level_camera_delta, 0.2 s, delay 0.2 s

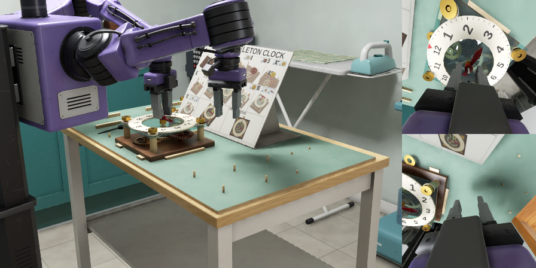R 64 370 1372, 0 100 0, 90 0 -43, 40. L -124 392 1472, 0 100 0, -60 0 -80, 34. Base. Camera 501, -1 30 95, 100 2 0

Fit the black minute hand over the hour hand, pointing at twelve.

R500500500 L489460512500486500500
